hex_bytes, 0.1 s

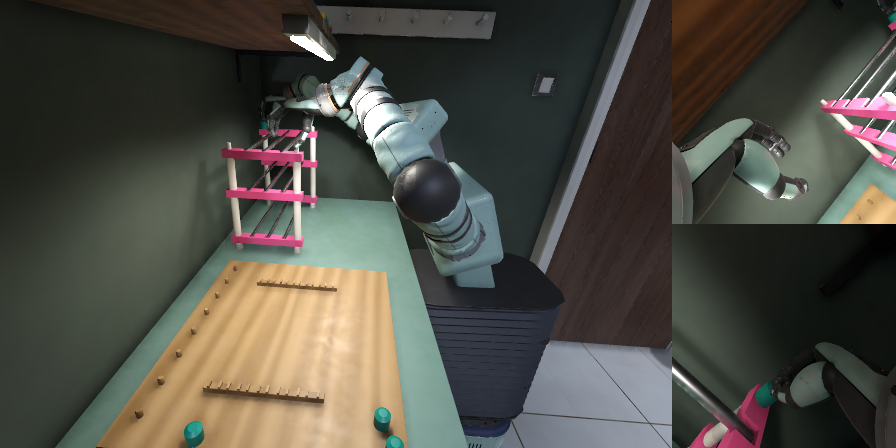R -264 159 1262, -38 93 2, -92 -38 5, 0, tips 13 35 103, 17 43 104, 4 46 104. L -108 128 714, -41 90 10, 88 43 -21, 40, tips 13 -11 105, 17 -64 105, 4 -65 106. Base. Camera 512, 2 42 91, 100 -4 0

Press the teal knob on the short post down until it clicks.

8008027EC8197F580BBDE7FA78580780186B80780485A8038008008008008008007F1800800800800800800800800800800800800
